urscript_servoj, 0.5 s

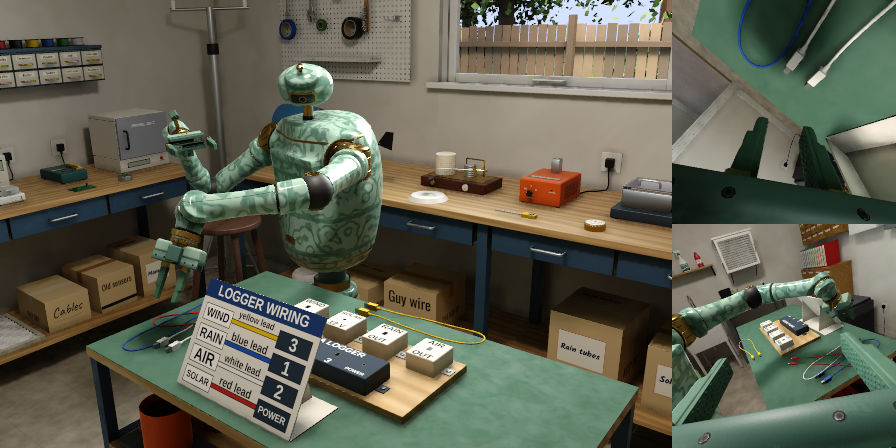R joints 46 35 -6 123 -93 84 -44, 404 -113 1243, 7 99 -9, 100 -7 -6, 110. L joints 97 44 -94 69 -135 77 -122, 682 390 1012, 48 20 -85, -69 68 -23, 33. Torso joints 334. Base. Camera 1064 1761 1603, -50 -81 -30, -85 53 -3
servoj([0.7985, 0.6077, -0.1039, 2.1470, -1.6151, 1.4648, -0.7758]) # right
rq_move(0) # right
servoj([1.6871, 0.7751, -1.6390, 1.2006, -2.3647, 1.3521, -2.1358]) # left
rq_move(178) # left
set_torso([0.334])
set_base([0.000, 0.000, 0.0000])

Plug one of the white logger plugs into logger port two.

servoj([0.7977, 0.6077, -0.1034, 2.1460, -1.6141, 1.4653, -0.7776]) # right
servoj([1.6353, 0.7607, -1.7242, 1.1540, -2.3446, 1.2539, -2.4476]) # left
set_base([0.000, 0.000, 0.0002])
